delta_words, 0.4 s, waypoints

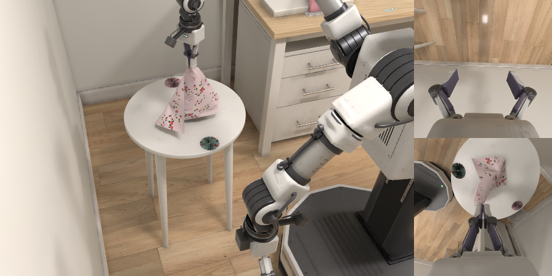R -49 787 1161, 0 100 0, -82 0 57, 1. L 108 860 494, 0 100 0, 29 0 -96, 96. Camera 1662, 0 70 72, 100 0 0

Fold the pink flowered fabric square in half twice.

R left 20 up 40 away 20 open 1 L right 0 tipaway 0
